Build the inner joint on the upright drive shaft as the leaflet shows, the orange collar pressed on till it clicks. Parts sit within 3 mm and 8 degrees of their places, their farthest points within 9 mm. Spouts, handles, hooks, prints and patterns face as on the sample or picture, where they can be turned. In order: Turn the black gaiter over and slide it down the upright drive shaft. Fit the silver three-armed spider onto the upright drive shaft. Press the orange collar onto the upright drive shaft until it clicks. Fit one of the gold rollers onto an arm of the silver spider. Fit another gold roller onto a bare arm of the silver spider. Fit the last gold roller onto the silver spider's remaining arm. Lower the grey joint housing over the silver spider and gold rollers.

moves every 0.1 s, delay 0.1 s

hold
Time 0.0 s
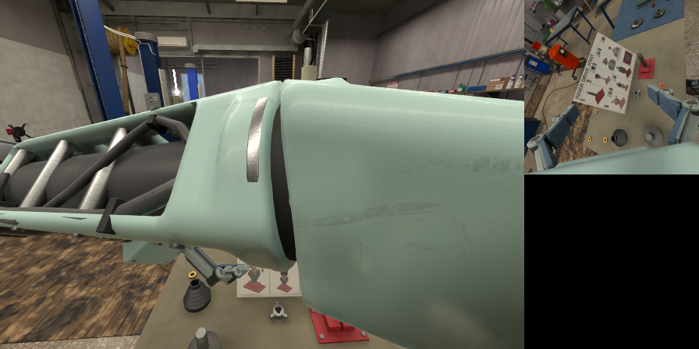C521 R484560325550563559546538420138e531510256 E500520

E500502
E500506
E500508
hold
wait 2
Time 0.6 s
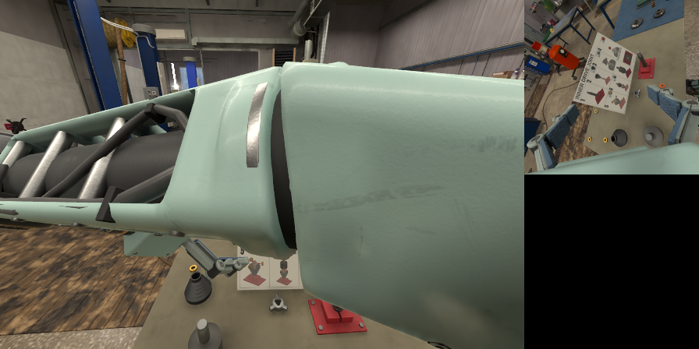C522 R484559326550563559546538420138e531509256 E500522

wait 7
Re502500504
R500499500
hold
Re502500505
hold
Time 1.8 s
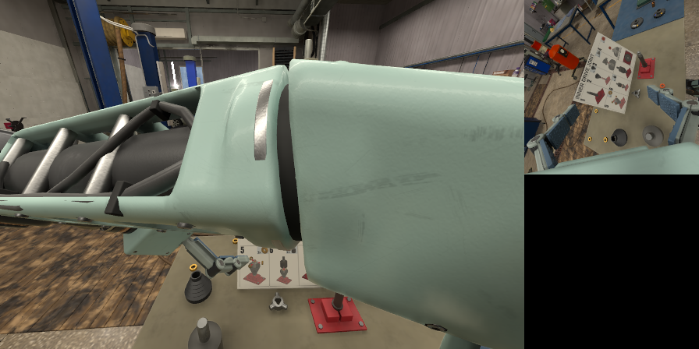C522 R484559326550563559546538420138e532509258 E500522

hold
hold
R500500499
hold
R500500500
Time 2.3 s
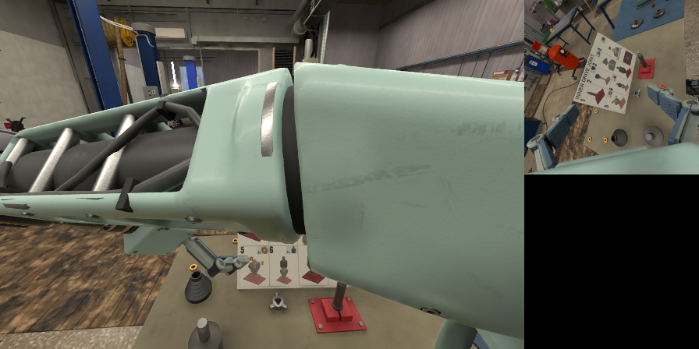C522 R484560325550563559546538420138e532509258 E500522

B494504500
B481511500
B468518499
B460522499
B461522500
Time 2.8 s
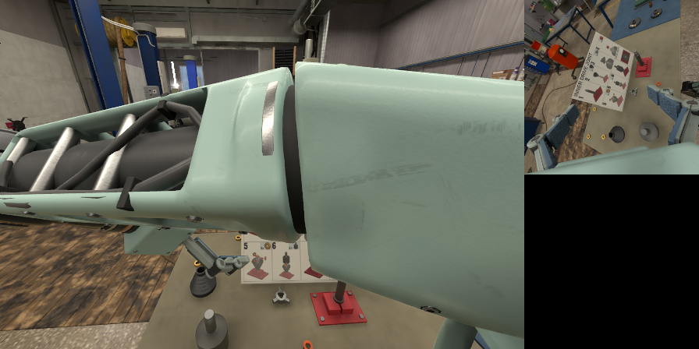C522 R484560326550563559546538420138e531509256 E500522

B469518500
B484510500
hold
hold
hold
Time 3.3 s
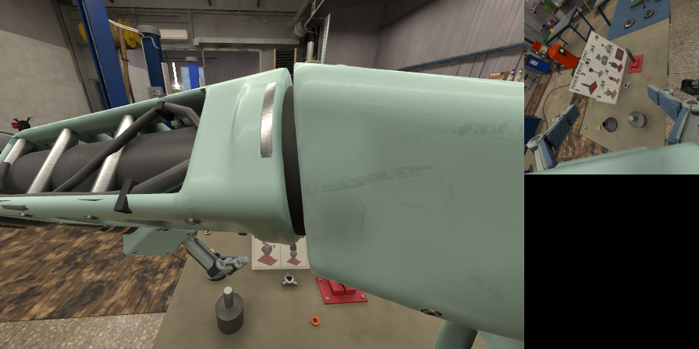C522 R484560326550563559546538420138e532509258 E500522

hold
hold
hold
hold
R500501501500500501500
R500501503499501502500
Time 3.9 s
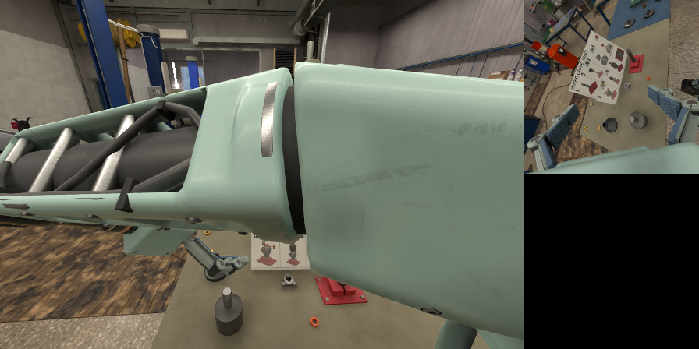C522 R484560326550564559546538420138e532509259 E500522

R500502504499502503500
R499502505499502503500
R498503506498502504500
R498503507498502505500
R498503509498503506500
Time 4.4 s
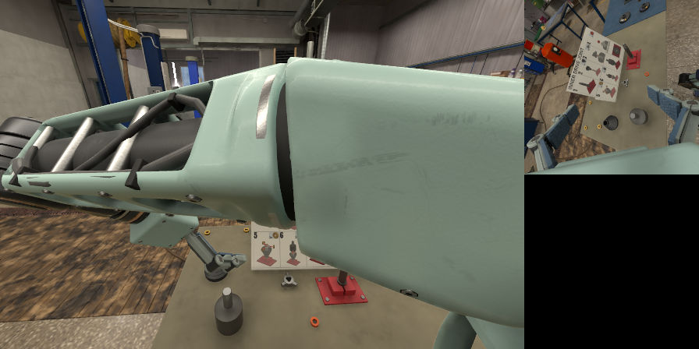C522 R483561329547569555540539417138e531509258 E500522

R498504510498504507500e497500496
R497504512498504508500e497500496
R497504513499504509500e497500498
R496504515499504510500
R497503517499504510500
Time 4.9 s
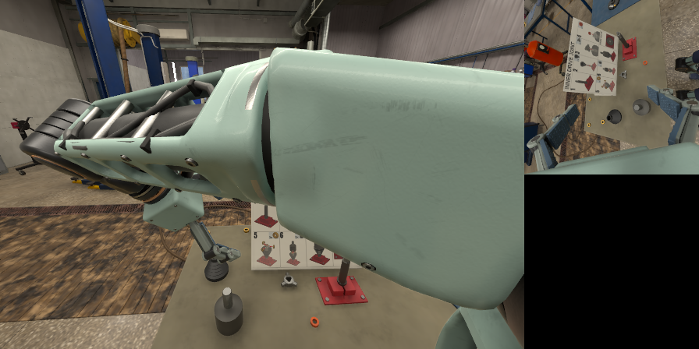C522 R482563335540577549527542413138e529510257 E500522

R496502519499504510500
R496502521499505511500
R493504522501504505500
R487508520505500492500e468504507
R479513517507497481500e455508512
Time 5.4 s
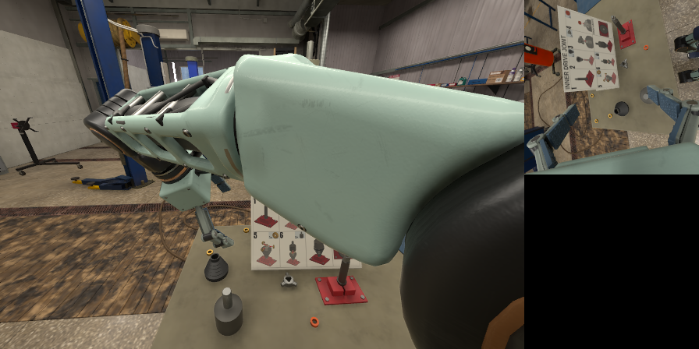C522 R478565346537579548518544412138e520511259 E500522

R478517518507497477500e449513514
R476519517506496478500e448517514
R475521517506496478500e450521514
R475525517505495479500e451525515
R475528516504495480500e455527515
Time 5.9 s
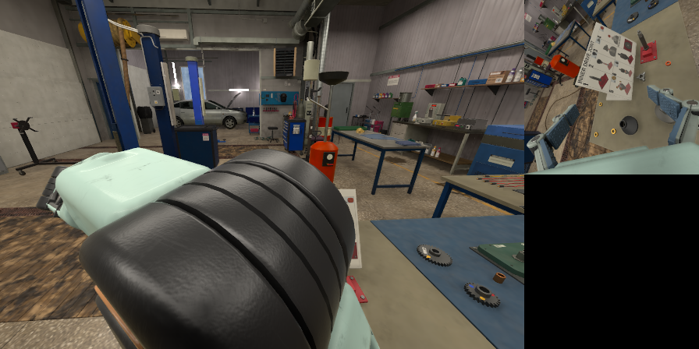C522 R465576356562553559542541419138e492521267 E500522

R477531515504495480500e458530516
R477534514504494481500e461532517
R478536512503495483500e466533516
R480538511502495484500e468535516
R482539510501494485500e472535514
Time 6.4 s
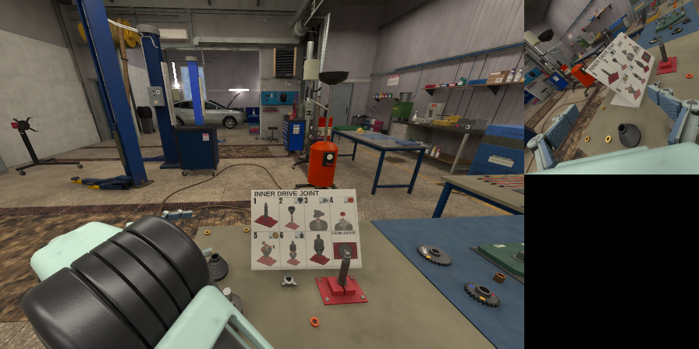C522 R453595363570526567561527425138e471539276 E500522

R484539510501494486500e476534513
R487537508501495488500e480533513
R489538506500495489500e483532512
R491536505500495490500e485531511
R492533504500496491500e488528509
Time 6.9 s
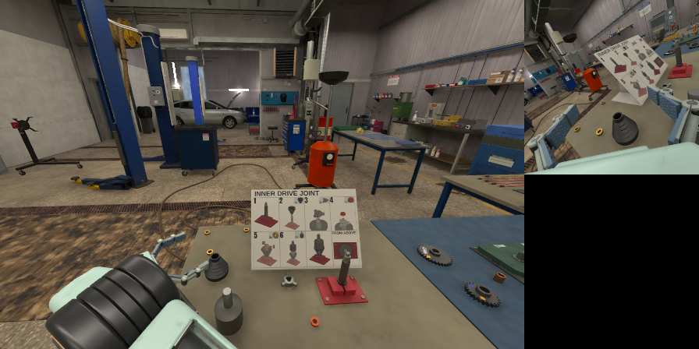C522 R445615368568509573572512432138e460558283 E500522

R494531503499496492500e490525508
R496527502499497493500e493522507
R498523501499497495500e494519507
R498519501500498496500e496515504
R499514501500498497500e497511503
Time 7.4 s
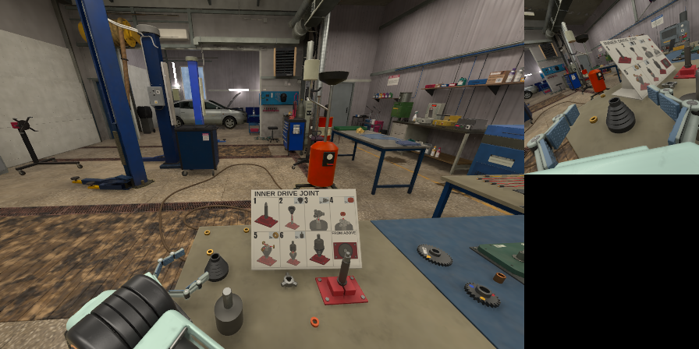C522 R443630369565501576576502435138e455570287 E500522

R499510500499499498500
R500505500
hold
R500500500
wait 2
R500500500500500500470
hold
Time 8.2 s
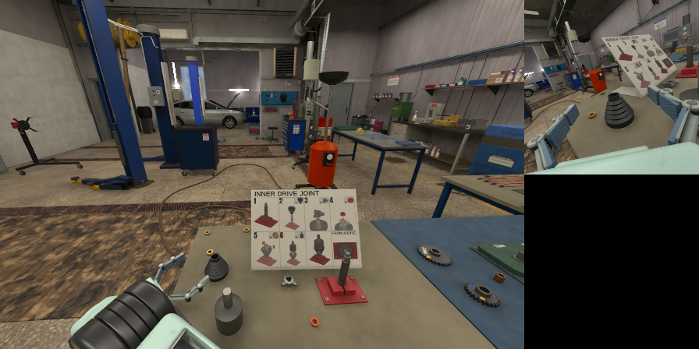C522 R443632369564500577577500436138e455572287 E500522

hold
hold
hold
hold
hold
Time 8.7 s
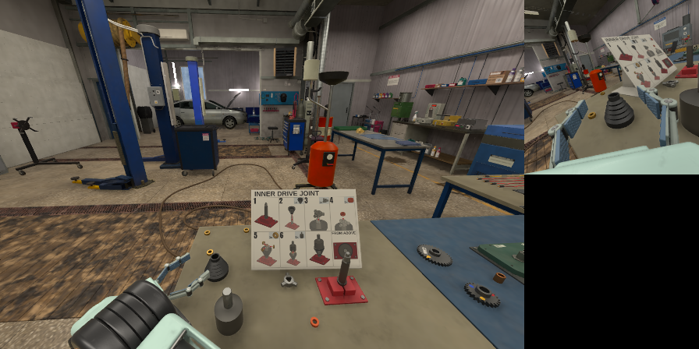C522 R443632369564500577577500436108e455572287 E500522

hold
E500504
E500524
E500555
E500584
E500599
E500594
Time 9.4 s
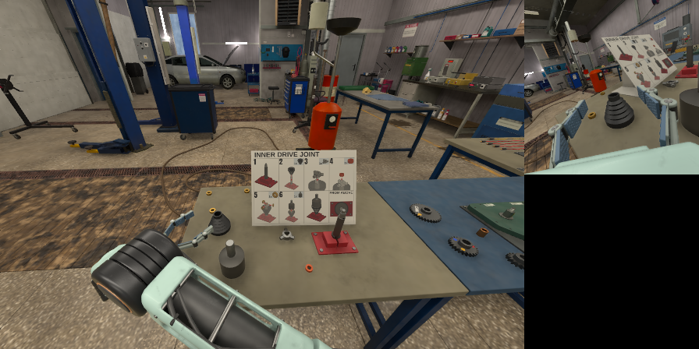C539 R443625371564500577577500436108e455565289 E500539

E500568
hold
hold
hold
hold
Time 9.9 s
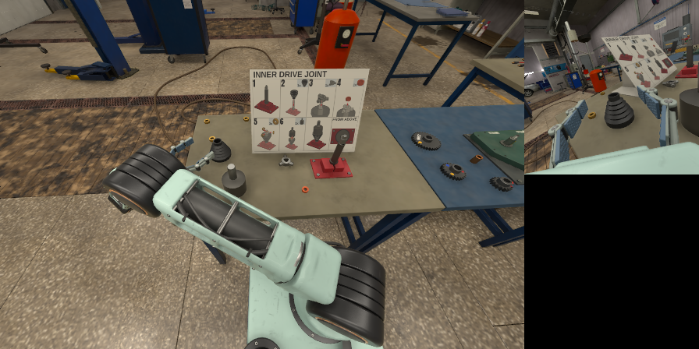C553 R443620374564500577577500436108e455560293 E500553

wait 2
R500500500500500500492
R502501502
R505503506500499500474
R509505511
R512506515500500500473
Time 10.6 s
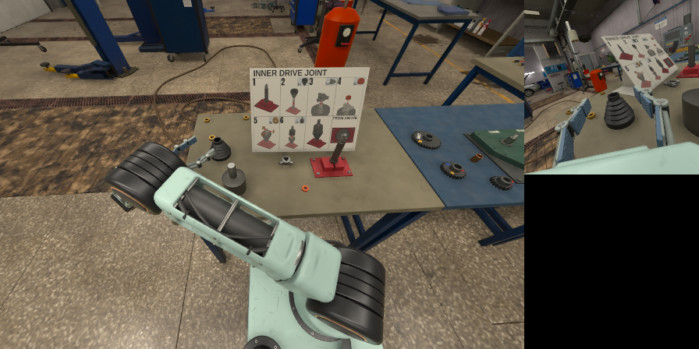C553 R445621377564500577577500436083e456560294 E500553

R515506518
R515505519500500499497
R514504517
R512503514
R508502510
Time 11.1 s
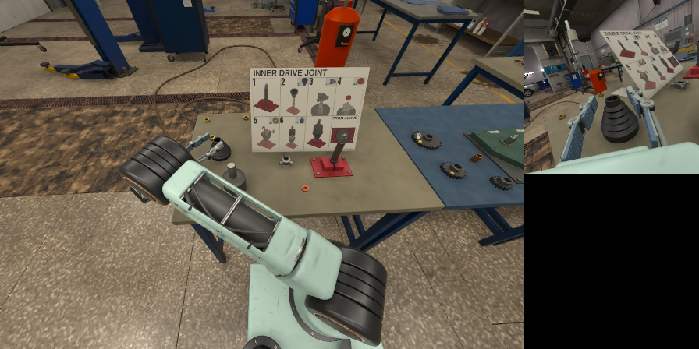C553 R453624386564500577577499436066e458561299 E500553

R506501507
hold
hold
hold
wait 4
R500501500500500500461
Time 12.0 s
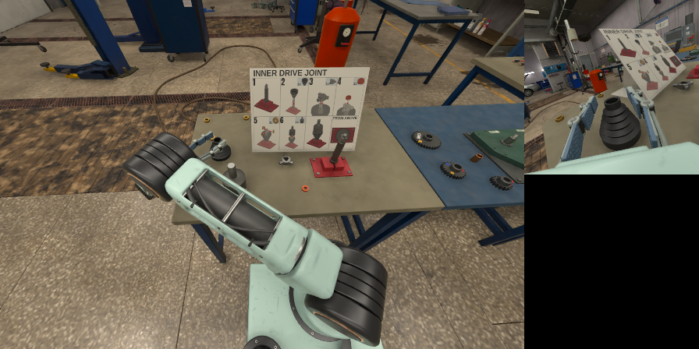C553 R454624388564500577577499436066e458560300 E500553

R500502500
hold
hold
hold
hold
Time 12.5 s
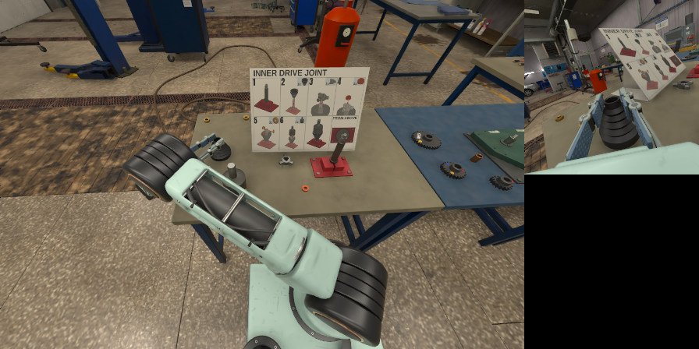C553 R454624388564500577577499436033e458561300 E500553

hold
R500500500500500500493
R500500500500500500504
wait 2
R500494500501500501500
R501485500502500502500
R507471499505501507500
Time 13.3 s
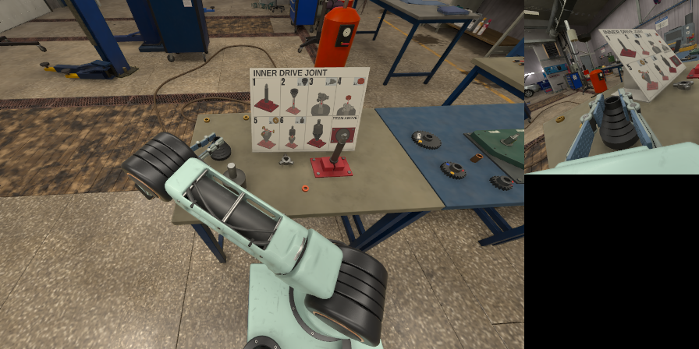C553 R455622387564500577577501436033e459559299 E500553

R515461498511503513500
R528456496518505521500
R540457494524507527500
R549460493528507530500e524461496
R552467492530508530500e525465497
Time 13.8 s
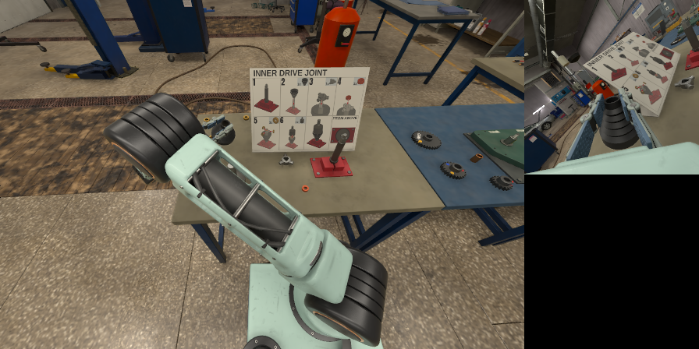C553 R472600385570500572560554441033e469537296 E500553

R555473492531508529500
R557478491532508529500
R560482491533508529500
R561486491534508528500
R561490491535508526500
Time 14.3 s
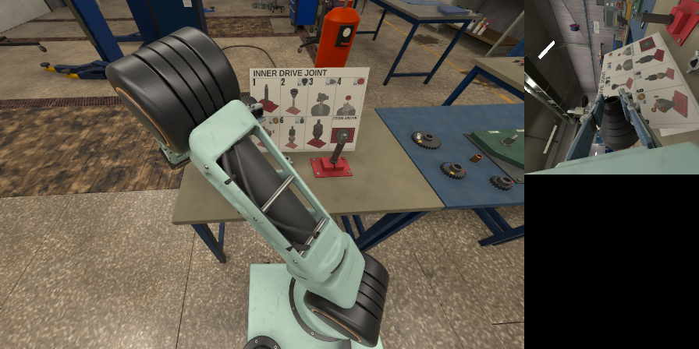C553 R504588380579500561511598486033e482522293 E500553

R561493490535508525500
R561496490535507525500
R562499490537507524500
R561503490537507523500
R561507491537507522500
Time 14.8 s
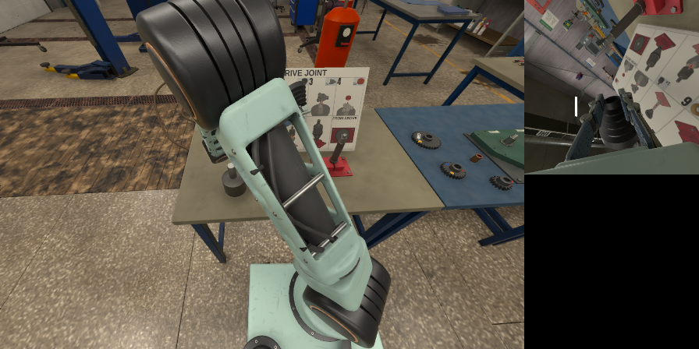C553 R538587374587499549471580553033e492516293 E500553

R560510491538507521500
R558514491539507520500
R551518491537506518500
R541520493533505515500
R526518496524504510500
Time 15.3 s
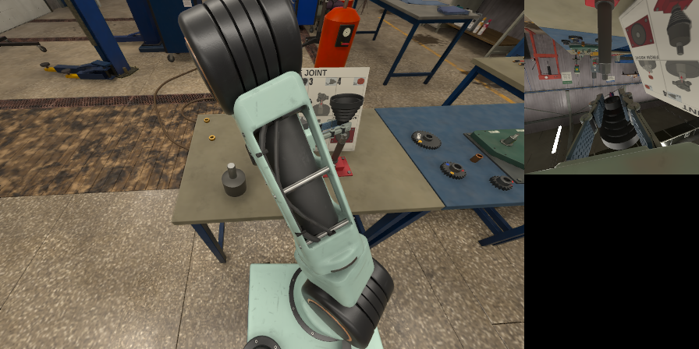C553 R567596369593500538463515592033e495519302 E500553

R513514498515503506500
R504507499507501503500
hold
R500500500500500501500
hold
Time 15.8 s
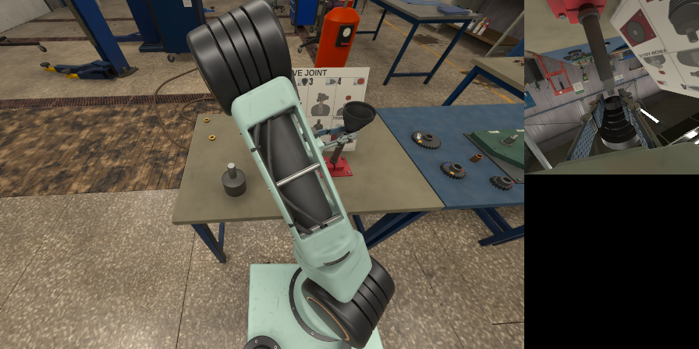C553 R570599369594500535465500594033e494522306 E500553

hold
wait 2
R498501500
R496503500
R495507500
R494510499
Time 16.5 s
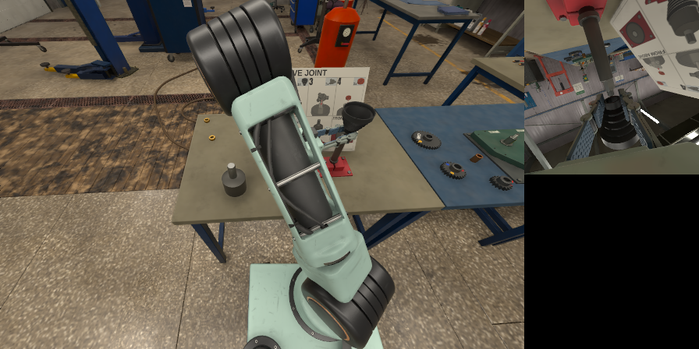C553 R569600369594500535465500594033e493523306 E500553

R495513499
R496514499
R498515500
R500516500
R500516500
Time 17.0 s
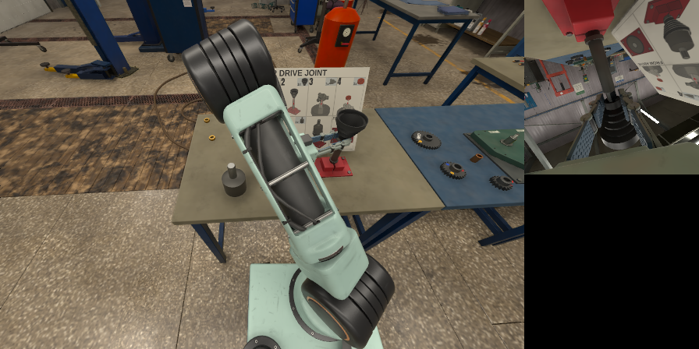C553 R567607369594500535465500594033e489529311 E500553

R500518500
R500516500
R499512500
R499509500
hold
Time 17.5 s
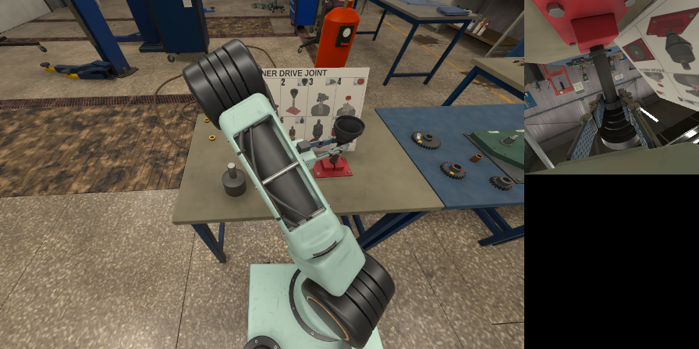C553 R568612369594499535465500594033e488533313 E500553

hold
hold
R499502500499500501540
R500500500499500501540
R500500500500500501540
R500499500500500501540
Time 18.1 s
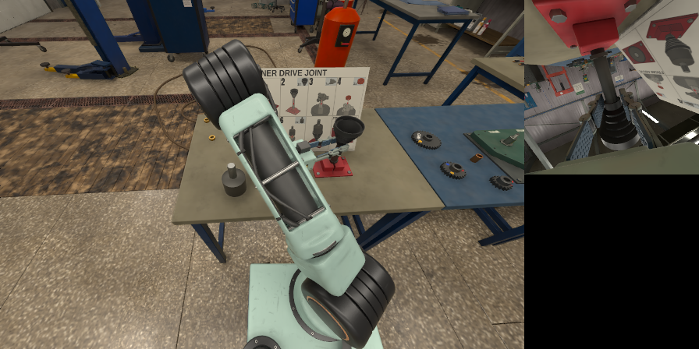C553 R568613369594500535465500594047e488532313 E500553

R500499500500500500540
R500499500500500500540
R500500500500500500531
hold
hold
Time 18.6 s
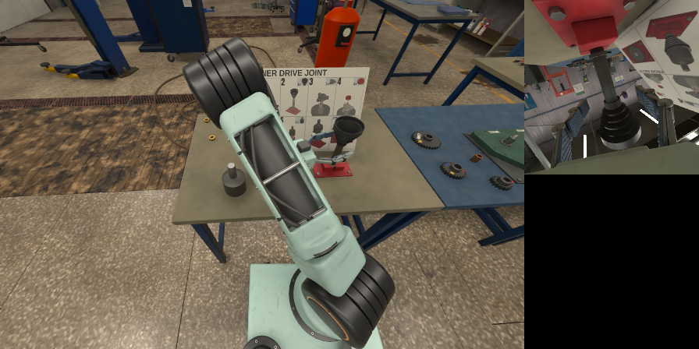C553 R567612369594500535465500594112e488532313 E500553

hold
R500494500499500501500
R499486500498500503500
R499474499498500506500
R499464499497500509500
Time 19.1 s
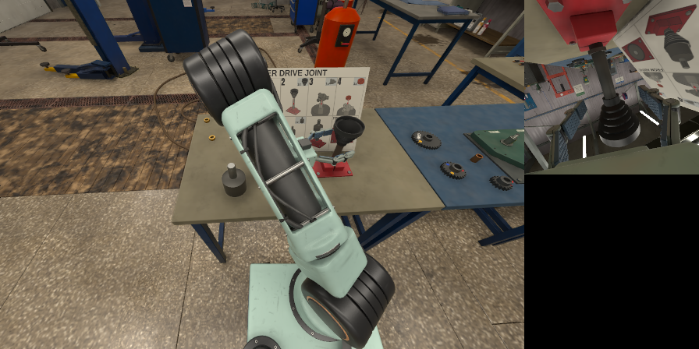C553 R567608369593504535465500594112e493524307 E500553

R498457499496500510500
R498455499496500510492
R499462500496500510500
R500473500497500509480
R500486501497500508500
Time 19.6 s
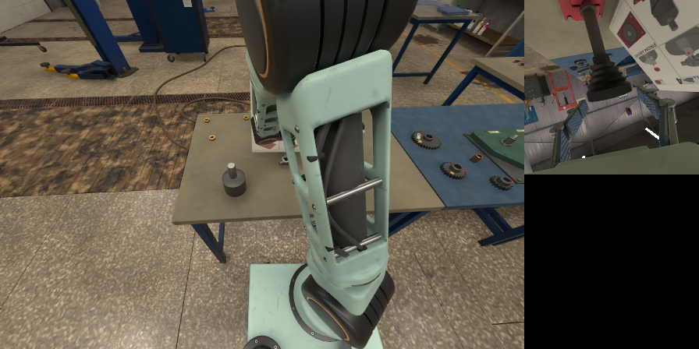C553 R566587368591525535464500593102e513504285 E500553

R500494501498500507479
R501499501498500506500
R501501501498500505488
R501503500498500504500
R500506500499500503500
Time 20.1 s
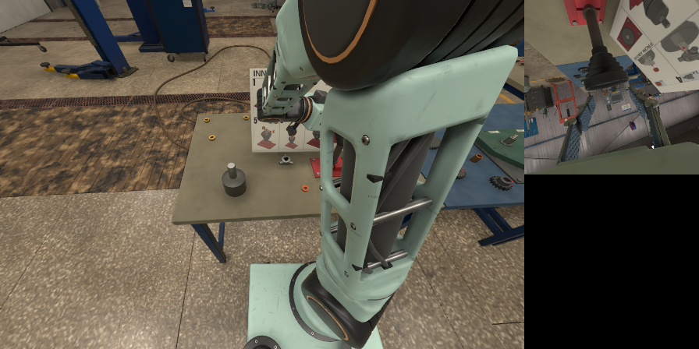C553 R567584368587537533464500593072e519501280 E500553

R500509500
R500512500
R500516500
R500521500
R501526500
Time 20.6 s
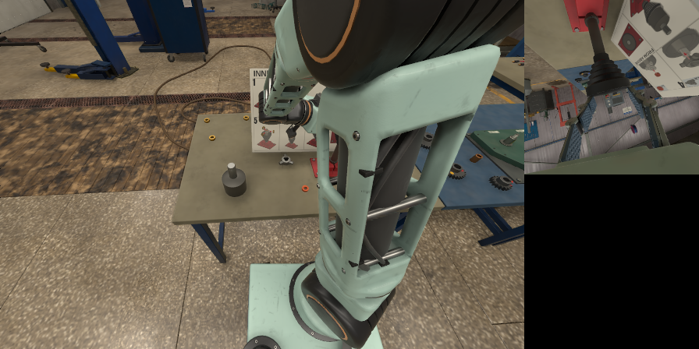C553 R567589369586538534464499593072e516503285 E500553

R500528500
R500528500
R500528500
R501527500
R500525499
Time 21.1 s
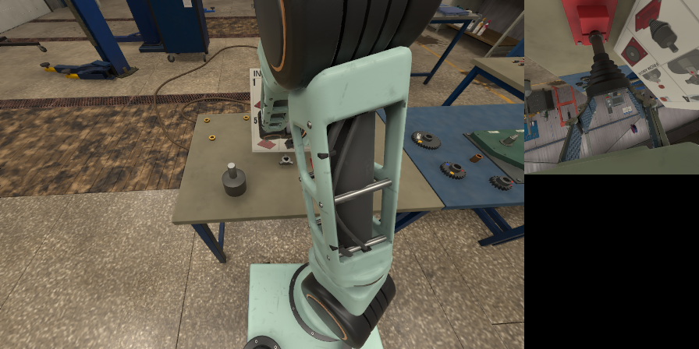C553 R567601369587537533464499593072e510507292 E500553

R500523499
R500520499
R500517500
R500514500
R500511499
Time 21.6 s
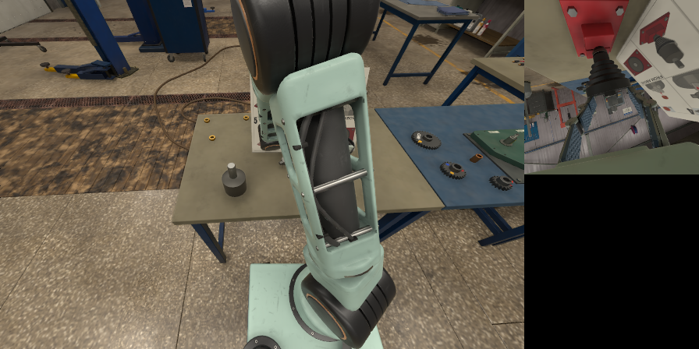C553 R567609369587537534464499593072e506511297 E500553

R499510499
hold
hold
R500501500498500503500
R500494500
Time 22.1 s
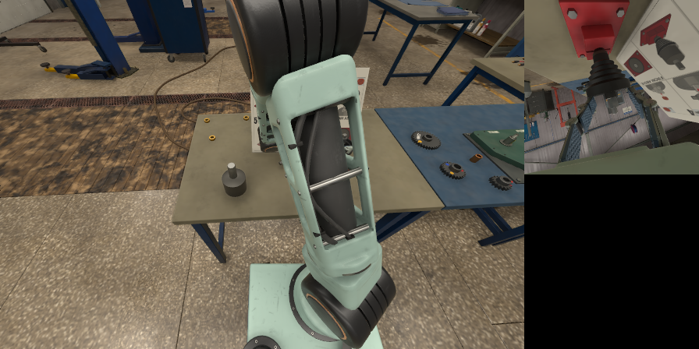C553 R567609369587537534464499593072e506511297 E500553

R500493500
hold
R500499500
hold
hold
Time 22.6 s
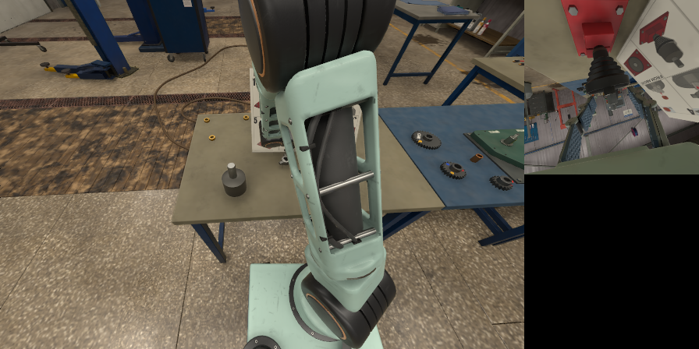C553 R567607368586539533464500593072e508509294 E500553

R498498500
R497495499
R495491498
R493487497
R491484495
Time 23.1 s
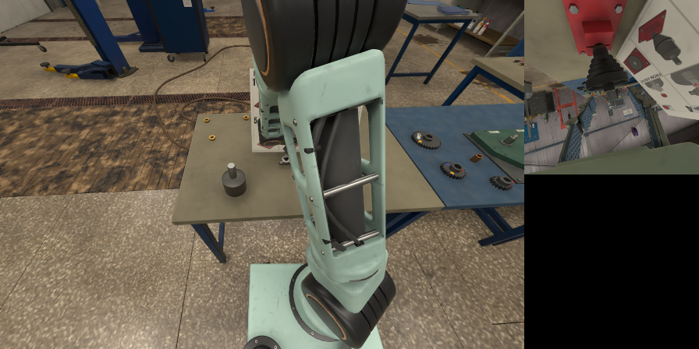C553 R565604368586539533464500593072e510507291 E500553

R489484492498499500500
R487487490492496499500
R485490487485493497500
R484494486476487496500
R482497486469482496500
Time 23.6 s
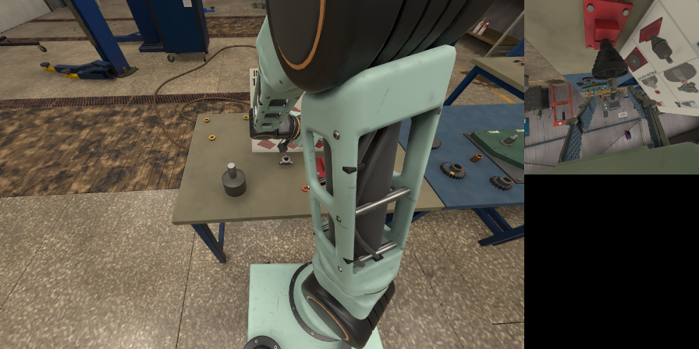C553 R558597362584543534456516588072e516502281 E500553

R481500487466479495500
R480502489465476494500
R480504492466475494500
R479505493466474494497
R478508497467472494497
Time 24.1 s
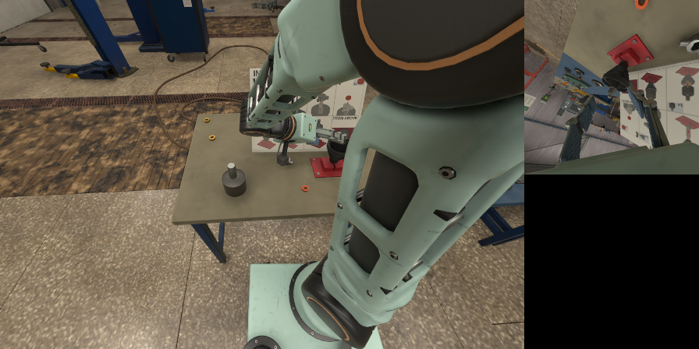C553 R547597356573557536432564536072e524499272 E500553

R479510501468471494500
R481511505470470494500
R482512508471469494500
R483513510472467494500
R485514512474466494500
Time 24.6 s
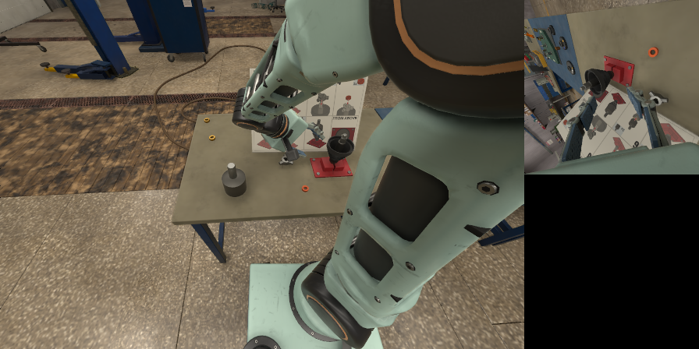C553 R536603358560571537443570456069e524499272 E500553

R487514513475465494500
R489515514476464494500
R490516514478463494500
R491516514479462494500
R493517513481461494500
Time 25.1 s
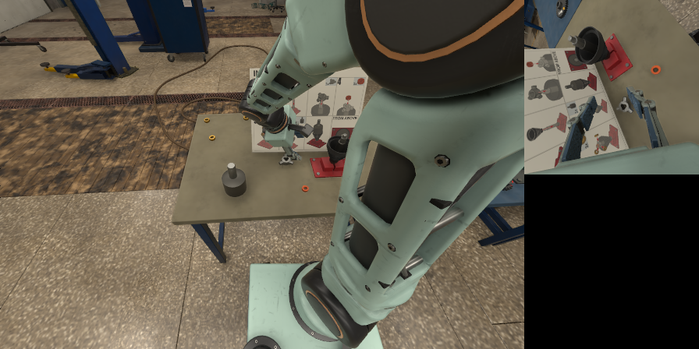C553 R530611366543582537498541409069e523500277 E500553

R494519513482460494500
R496520511483460494500
R496520510485460494500e500504513
R498519507488462495500
R498516504490466496500
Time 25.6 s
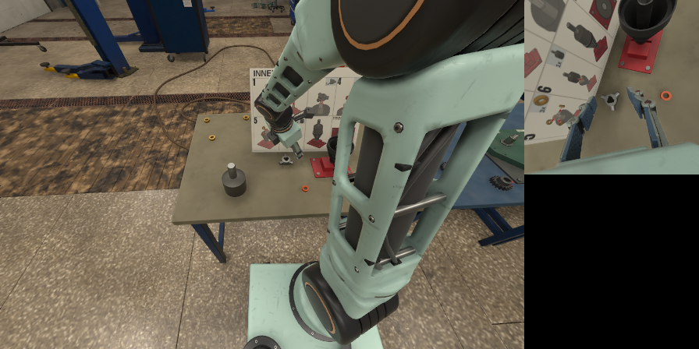C553 R527622372526590535567509426069e524502284 E500553

R500512502493475497500
R500507501496484498500
R500503500498492499500
hold
hold
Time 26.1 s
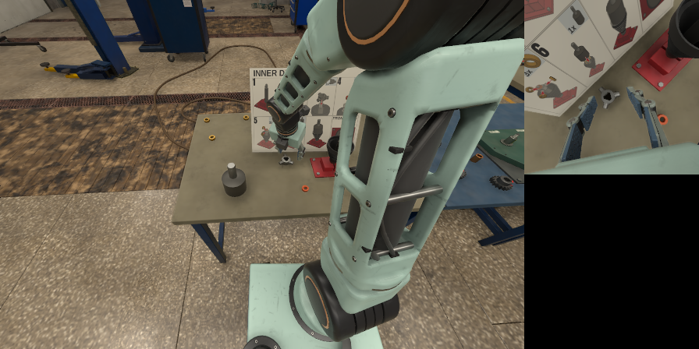C553 R527626373518592534588500453069e526502287 E500553

hold
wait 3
R500504501
R499509502
R498515504500501500500
R498518504
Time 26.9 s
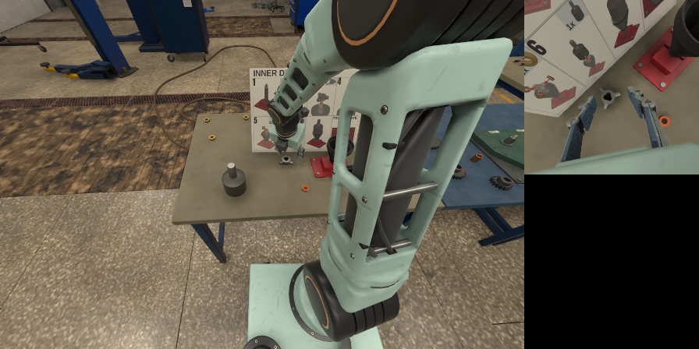C553 R526630374518592533588500452069e525504290 E500553

R499518503
R500516502
R500515501
R499512500
R500508499
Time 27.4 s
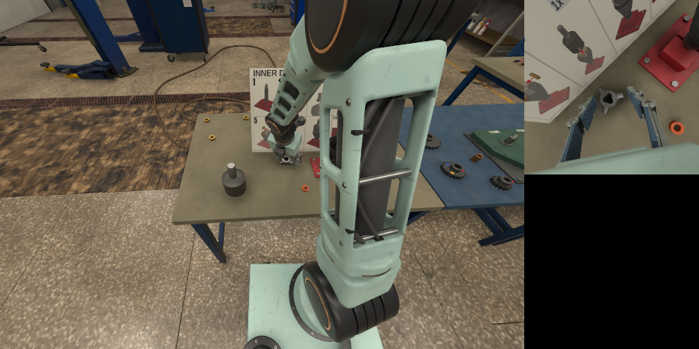C553 R526639375519592533587500451069e521507297 E500553

R500505500
hold
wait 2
R500500500500500500490
R500498500500500500490
R500498500500500500460
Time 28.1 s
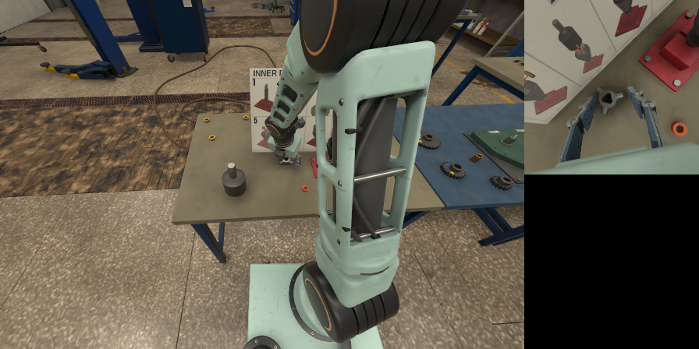C553 R526639375518592534587500452065e521507297 E500553

R500498500500500500460
R500499500500500500460
R500499500500500500490
R500499501500500500490
R500499501500500500490
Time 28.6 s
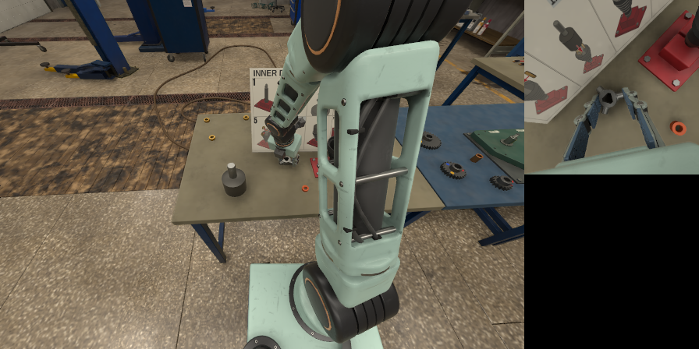C553 R526639375519592533587500451050e521507297 E500553

R500500500
hold
hold
R500492500500501500500
R502482499500503501500
R508467498499509501500
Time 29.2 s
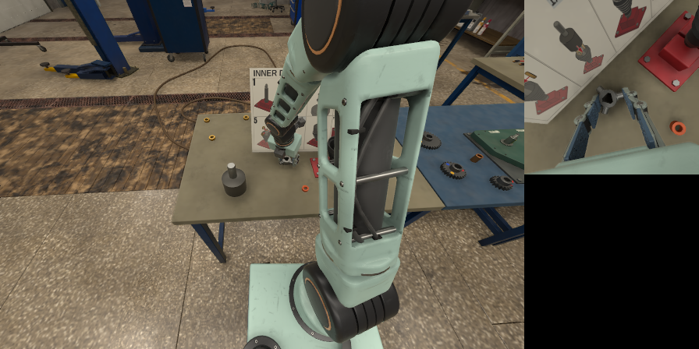C553 R526637375519592533587500450049e523505294 E500553

R514455496498517502500
R522446494498526502500
R530443492498532502500
R536444491499534501500
R539446490499535499500
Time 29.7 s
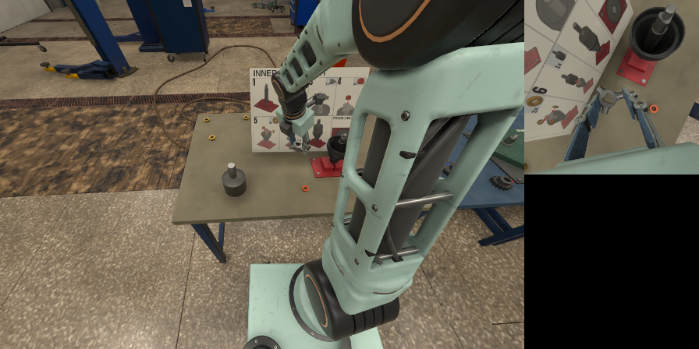C553 R538610371527594520558501419049e529500282 E500553

R540454490500534497500
R539466492501530497500
R530484495501522497500
R519498497500514497500
R509503499500507498500
